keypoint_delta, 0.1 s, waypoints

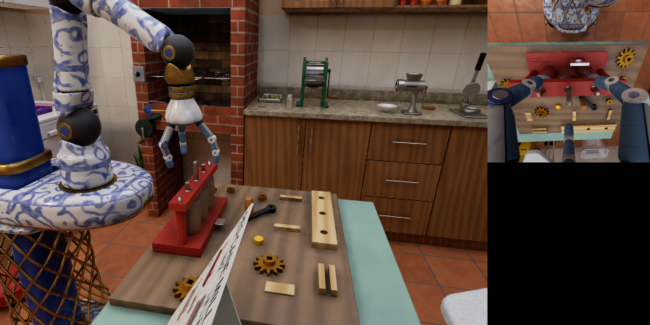R -139 276 778, 3 100 2, 66 -4 75, 104, tips 0 -53 147, 46 26 146, -64 37 147. Base. Camera 496, 0 35 94, 100 -1 0

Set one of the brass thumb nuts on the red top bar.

R499501500506500503498499495t500500500i500500500m508495500 B499499500
